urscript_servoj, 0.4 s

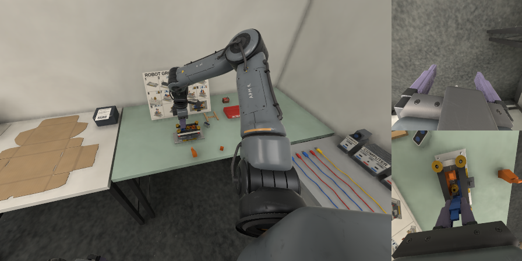R joints -2 121 -34 92 -52 30 74, 305 -686 901, 0 -1 -100, -33 94 -1, 22. L joints 27 -12 -37 84 18 -114 22, 487 -49 775, 0 0 -100, 0 -100 0, 94. Torso joints 308. Base. Head -84 44. Camera 169 -82 1445, 8 -72 -69, -99 -10 0
servoj([-0.0422, 2.1186, -0.5933, 1.6032, -0.9122, 0.5224, 1.2887]) # right
rq_move(196) # right
servoj([0.4791, -0.2179, -0.6475, 1.4580, 0.3150, -1.9850, 0.3786]) # left
rq_move(0) # left
set_torso([0.308])
set_base([0.000, 0.000, 0.0000])
set_head([-1.4663, 0.7664])

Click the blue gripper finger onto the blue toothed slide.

servoj([-0.0513, 2.1023, -0.5905, 1.6012, -0.9056, 0.5061, 1.2914]) # right
rq_move(254) # right
